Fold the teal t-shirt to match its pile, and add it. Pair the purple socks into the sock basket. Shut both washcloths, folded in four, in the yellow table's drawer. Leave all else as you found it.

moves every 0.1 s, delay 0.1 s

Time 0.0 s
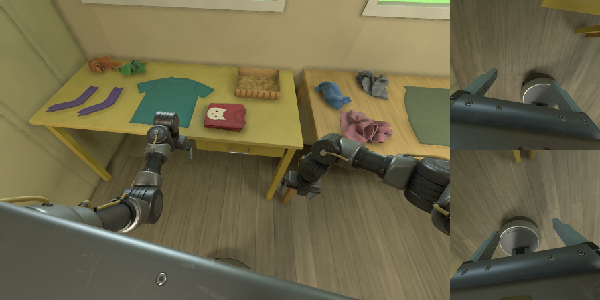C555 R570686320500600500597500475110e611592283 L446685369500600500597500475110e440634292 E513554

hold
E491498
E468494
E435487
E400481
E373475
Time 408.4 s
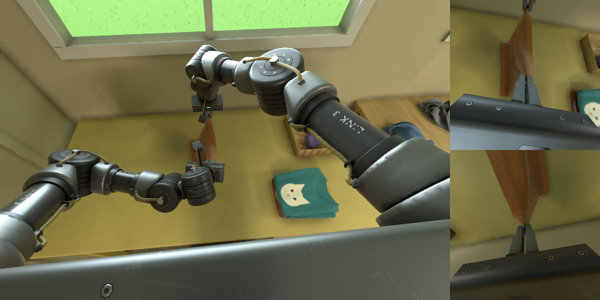C558 R484651381498597526400499495005e526564322 L486649325506571571600500492004e407607296 E494557

R518486494492516499500 L493489494505505499500
R518485492493516501500 L492487493503510499500
R518484488493515502500 L490487492501513500500
R519483485494515502500e531484514 L488485492501515500500e470474501
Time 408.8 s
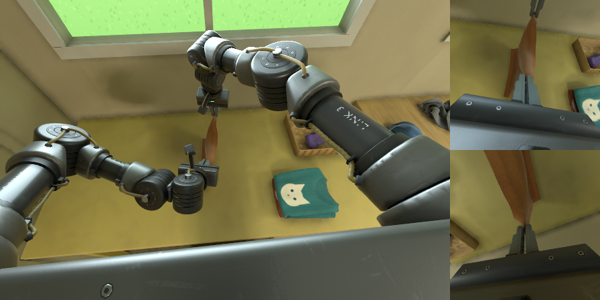C558 R491645378502599516401499517005e527560323 L483644322513566574599499484004e405594304 E494557

R520483481493515502500e532481512 L486484491501516500500e468470500
R520484478493515502500e534479511 L485483491501516500500e466468498
R520485476493516502500e534480509 L486484489500516500500e462478490
R519486475493516502500e533480507 L488484488500516499500e459486481
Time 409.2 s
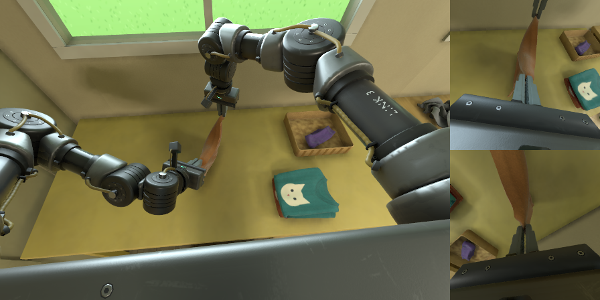C558 R499638370501600506407498538005e540553327 L477637319529565571593500463004e393582304 E494557

R518488476493515502500e531481505 L492485487500516499500e466482486
R517489477494513502500 L496487488499514501500
R516491479494511502500e527486502 L499490489497512503500
R516492480495510503500e527487501 L502493489494510505500e554402541
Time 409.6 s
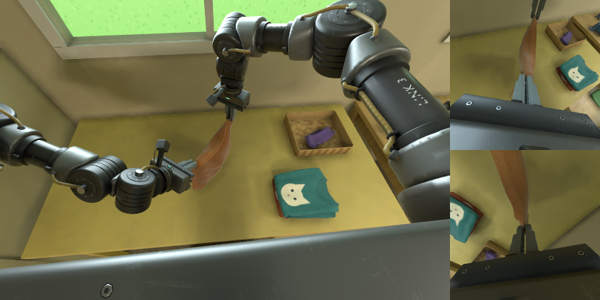C558 R506634361499600499417500555005e554547330 L475632315543565563583499444004e383572302 E494557

R516493481496508503500e528487500 L501496488491508508500e574399536
R514492478496507503500e529488498 L497496487490507510500e583403525
R514492475496507503500e530490500 L495495486489507512500e575420509
R514492473496508503500e533494498 L497494484489507512500e562437500
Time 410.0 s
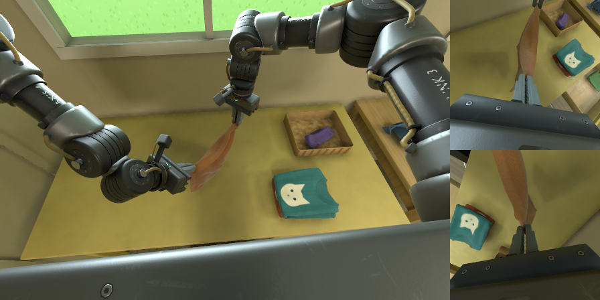C558 R511631352494600493424500565005e564541330 L474629309542576550576500435004e404536313 E494557

R513493473496508504500 L499494485489507511500e548453494
R513494473495508504500 L502496485488507511500e536464493
R513495473495508503500 L504496485488508511500e525474493
R511496475496507503500 L505497486490507509500e519483494
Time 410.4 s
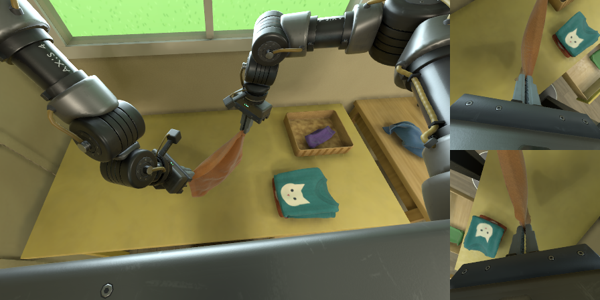C558 R517628342488599489432500573005e578540329 L474627303533588533569501427004e424515313 E494557

R508497479497506502500 L505497488492506507500e513489496
R504498486 L503498491495504505500e508495498
R501499494499501501500 Le503498499
R500500499
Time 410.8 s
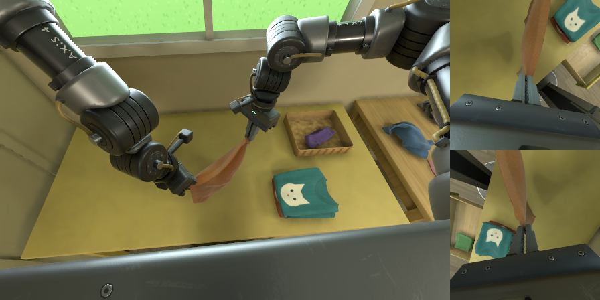C558 R519627334485598487437501577005e586541327 L476626299527594522563500423004e429510311 E494557

hold
hold
hold
hold
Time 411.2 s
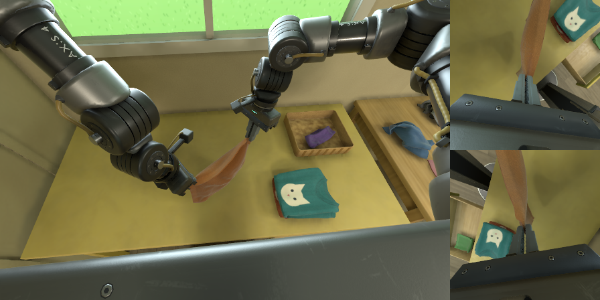C558 R520627334484598486437500577005e587541327 L476626299527594522563500423004e430510310 E494557

hold
hold
hold
hold
